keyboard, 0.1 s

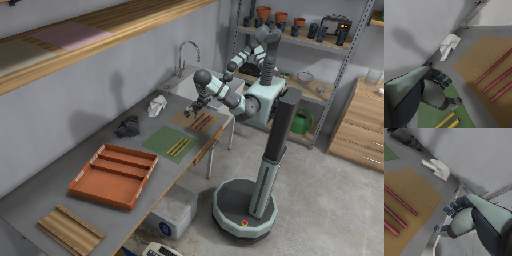R 174 1042 1693, -9 99 -13, -84 -1 54, 35, tips 13 15 105, 17 63 106, 4 62 105, -10 64 102. L 31 1046 1443, 9 99 11, 84 -2 -54, 38, tips 13 -13 105, 17 -63 105, 3 -64 105, -10 -63 102. Base. Camera 2039, 2 62 78, 100 -3 0

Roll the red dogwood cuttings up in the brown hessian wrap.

R> d3 f14 s12 x7 thumb 0 1 0 middle 0 -2 0 ring 0 -2 0 L> d12 f16 w2 x8 index 0 1 0 middle 0 2 0
